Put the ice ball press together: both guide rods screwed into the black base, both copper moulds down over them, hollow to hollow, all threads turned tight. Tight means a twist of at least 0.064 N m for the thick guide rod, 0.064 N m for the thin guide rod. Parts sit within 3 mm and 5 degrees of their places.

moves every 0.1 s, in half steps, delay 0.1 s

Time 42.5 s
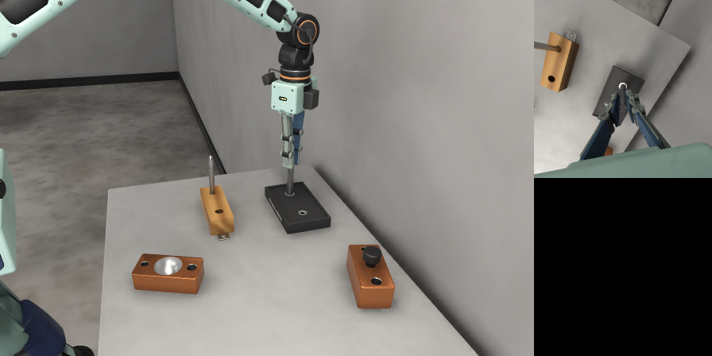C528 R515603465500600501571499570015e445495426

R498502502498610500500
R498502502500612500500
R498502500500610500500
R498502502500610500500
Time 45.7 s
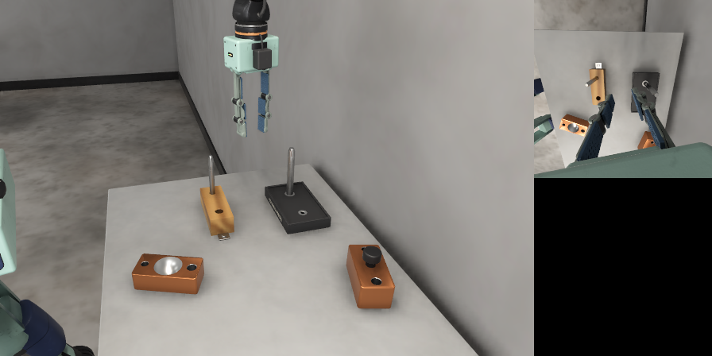C528 R490581461501600500573499568041e424470417

R451506492500400500500
R449510492500400500500
R451514492500400502500
R453518491498400502500
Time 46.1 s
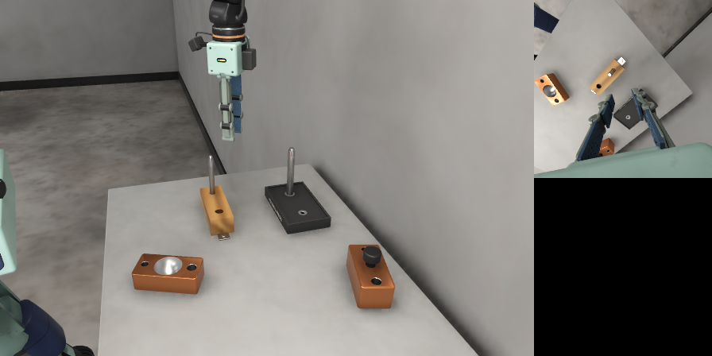C528 R479583459501600501506499600041e421466410

R456524493498402500500
R460534494500408500500
R475546497500434502500
R489556498500464502500
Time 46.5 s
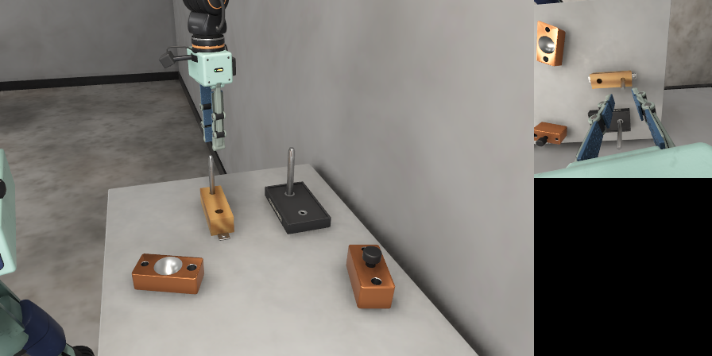C528 R470589458501600501441500581041e423465408

R496560501500486500500
R498556500
R500544500
R500532500
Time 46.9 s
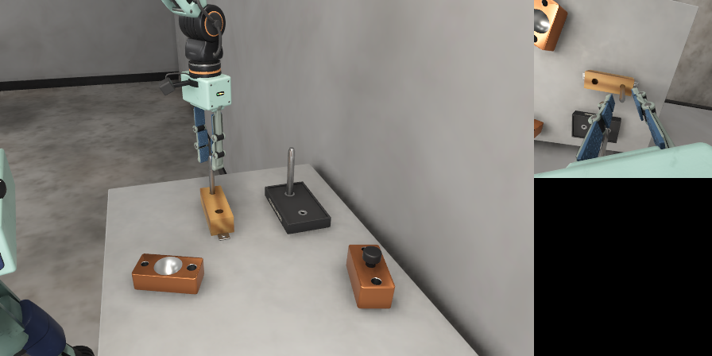C528 R469601458500600500433500574041e427470412

R500516498
hold
hold
hold
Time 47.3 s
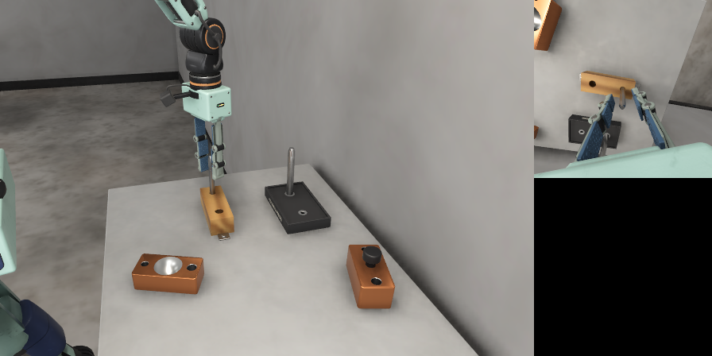C528 R470604457501600500433500574041e428471413

R500500500500500500481
R502500500500500502460
hold
hold
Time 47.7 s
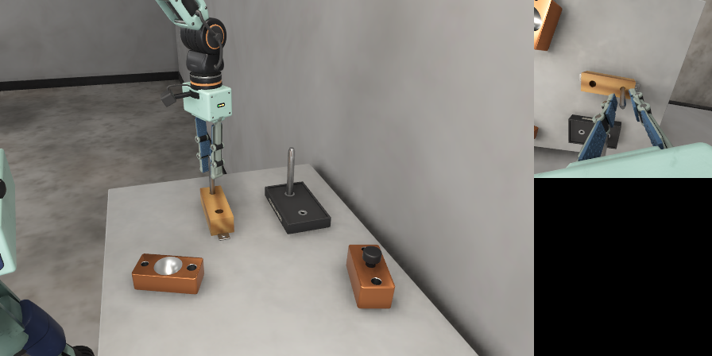C528 R470604457500600501433499574017e429471413

hold
hold
hold
R500498500
R500488500
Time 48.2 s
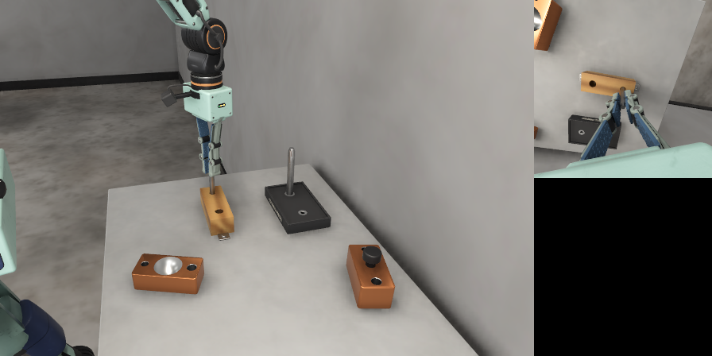C528 R470604457500600501433499574011e429471413

R500476500
R500458500
R502444500500498500500
R506438499500488500500
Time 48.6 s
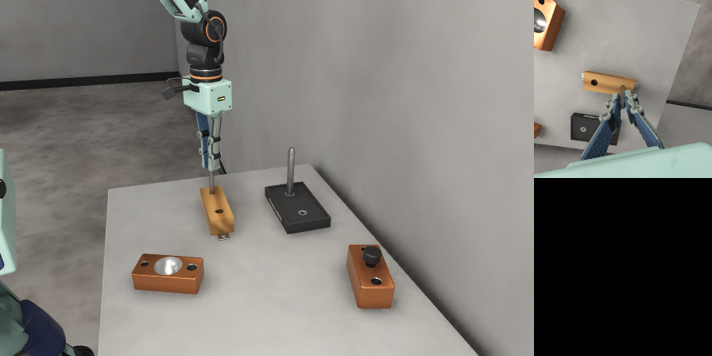C528 R470598457500600501433499574011e425467409

R514442497500472500500
R529456494500448500500
R543472489500430500500
R549484488500422500500
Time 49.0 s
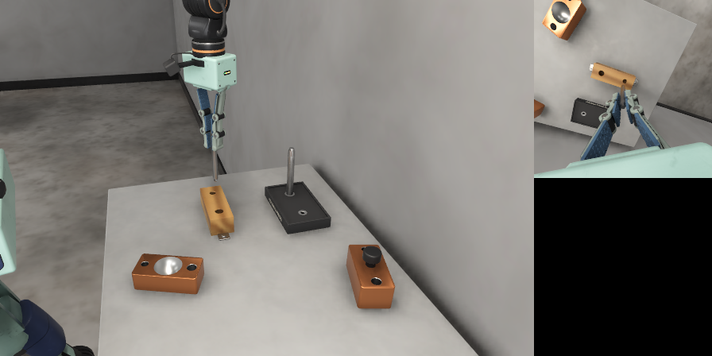C528 R474587456500600501415500552011e426465404

R550490487500420500500
R550494487500420500500
R552496487500420498500
R552500487500420498500
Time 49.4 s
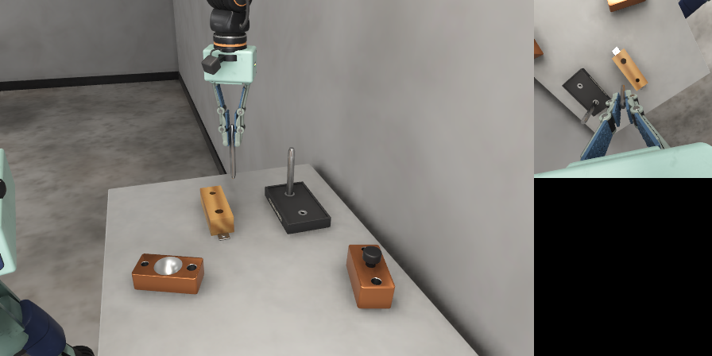C528 R485585454500600500400500495011e434468400

R550500487502420500500
R550504487500420500500
R552506487500420498500
R550508487502420498500
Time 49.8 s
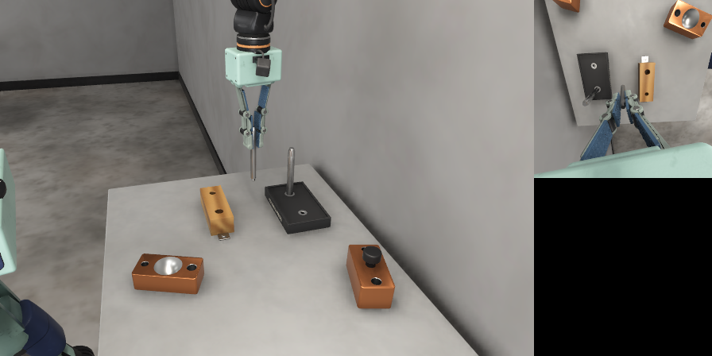C528 R496585451500600500421500439011e442473396

R549508488502420500500
R550510485500420500500
R550512487500418500500
R549516488500420500500
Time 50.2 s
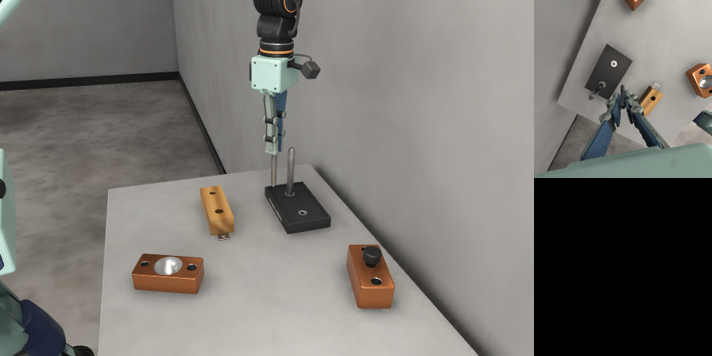C528 R508587448500600500469500405011e451480392

R547518488500420498500
R547524488502420498500
R543528489502424500500
R531532491500440500500
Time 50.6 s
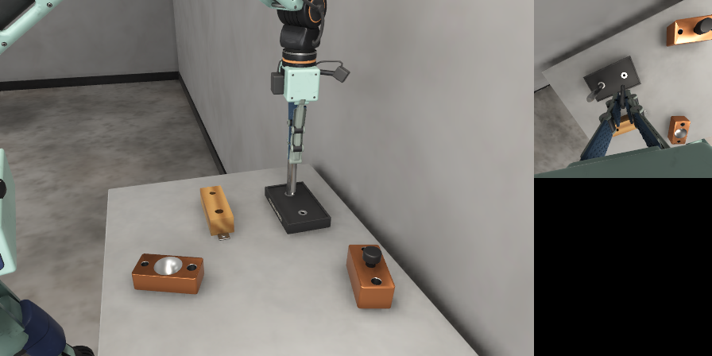C528 R518592445500600500528500404011e459489388

R519532494500458498500
R508524498500480498500
R502514500
hold
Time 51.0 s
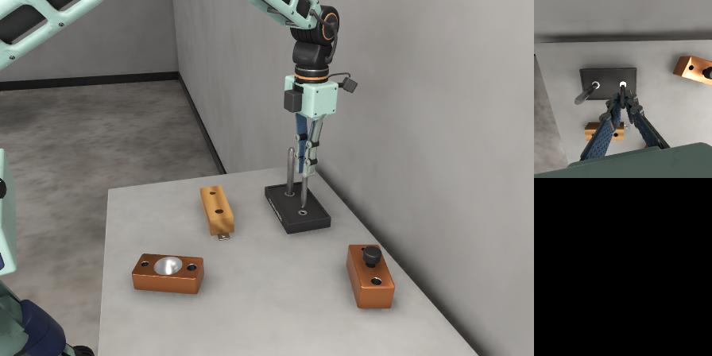C528 R521598444500600500552500414011e462494388

hold
R498498500500498500500
hold
hold
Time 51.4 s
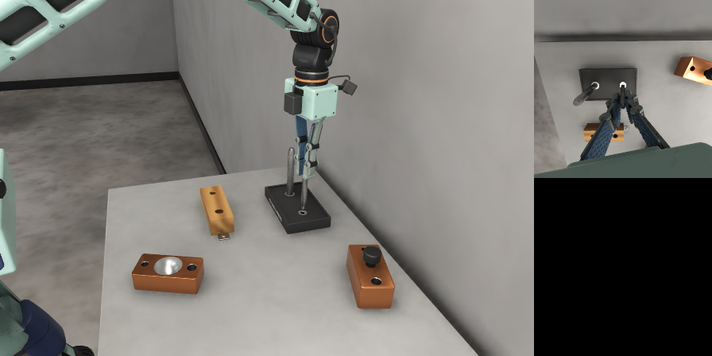C528 R521598444500600500552500415011e462494388

R502506498
R502510498502500500500
R500512498
R498510500
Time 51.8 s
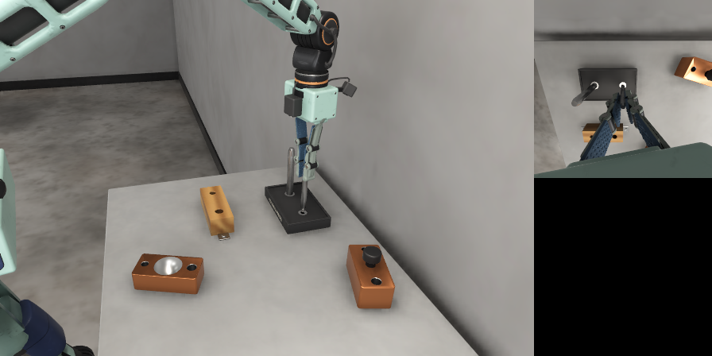C528 R521600444501600501552501415011e463494388

R500510500
R500508500500506500500
R500506500500536500500
R502504500500568500500
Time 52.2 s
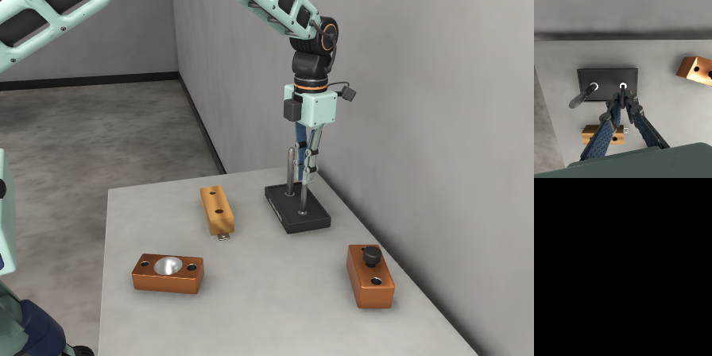C528 R521601444500600501548501412011e463495388

R502504500500592500500
R500504500500606500500
R500504500500610500500
R500504500498612500500
